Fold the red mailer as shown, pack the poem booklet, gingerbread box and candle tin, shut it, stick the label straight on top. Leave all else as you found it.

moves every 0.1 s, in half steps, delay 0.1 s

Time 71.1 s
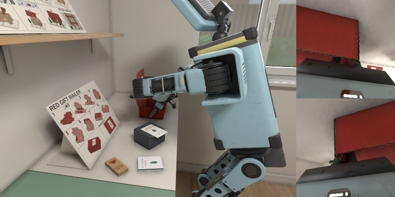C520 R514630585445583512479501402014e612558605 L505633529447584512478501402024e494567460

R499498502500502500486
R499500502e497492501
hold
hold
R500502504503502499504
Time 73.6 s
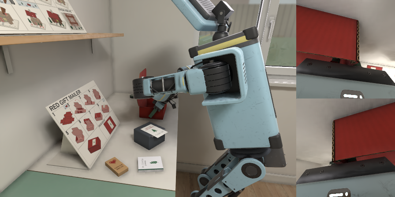C520 R514632585446583513478501402013e611558605 L505632529447584512479501402024e494567460

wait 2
R501510503 L495504493488500505489
R501508503 L494498490479500509500
L495502493484500507500
L497508498
L497512498498500503497
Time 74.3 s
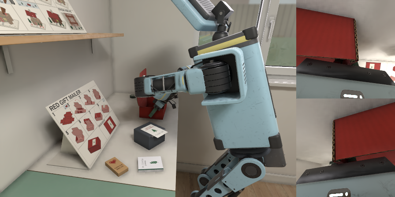C520 R514632586446583513478501402013e611558605 L505632528445583504479491403014e496566463

L497518498
L497530498
L497542498
L498542496
L495536497499500506508
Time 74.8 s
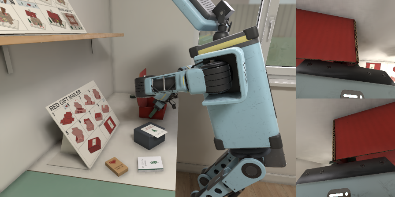C520 R514632586446583513478501402012e611558605 L505633528446584504479491403015e496566462

L494518503509500508500
R501510503499500502524 L494502506518500508522
L494498506514500508500
R501508503
L495504501503500506500
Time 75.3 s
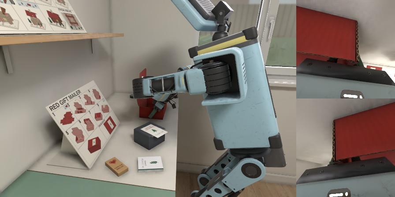C520 R514632585446583513478501402034e612558605 L505633529448585511479500402036e494566460

R501506503 L497502501
R501492503 L497490501
R501476503 L497474501
R498462499e505478503 L498460499e494484499
R500464496 L501462498e495486497
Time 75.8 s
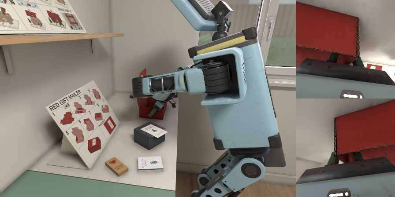C520 R514629586445583513478501402037e613557605 L505630530446583512479500402036e494565460

R501480498 L500476500e496490500
Le499496502
R500502500
hold
hold
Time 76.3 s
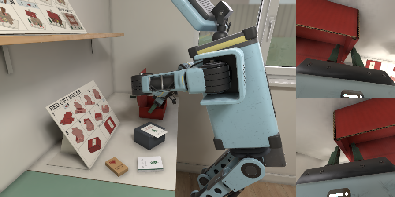C520 R514624586445583513478501402037e613554606 L505624529445583512479500402036e493562460

hold
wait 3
L503502499
hold
L501502498
hold
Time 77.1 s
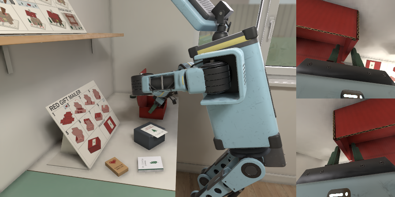C520 R514624586445583513478500402037e613554606 L505625529445583512479500402036e493563460

hold
R500502500500500500464 L500502500500500500464
hold
hold
hold
hold
